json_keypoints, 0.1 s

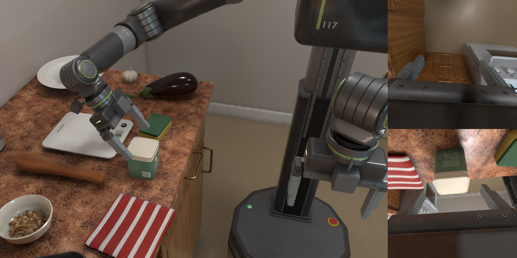R 409 -495 104, 0 58 -82, -100 0 0, 110. L 614 -69 218, 0 0 -100, 0 100 0, 110. Camera 1060 -203 705, -76 -17 -63, -23 97 1
{"right": {"points": [409.8, -563.7, 202.5, 474.4, -494.7, 104.1, 344.4, -494.6, 104.5]}, "left": {"points": [614.0, -68.9, 338.2, 613.7, -3.7, 218.3, 613.7, -133.7, 218.1]}}

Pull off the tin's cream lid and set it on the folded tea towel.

{"right": {"points": [410.5, -552.9, 189.8, 455.3, -484.6, 91.0, 365.3, -484.5, 91.2]}, "left": {"points": [613.6, -68.8, 338.3, 613.5, -3.7, 218.4, 613.5, -133.7, 218.3]}}
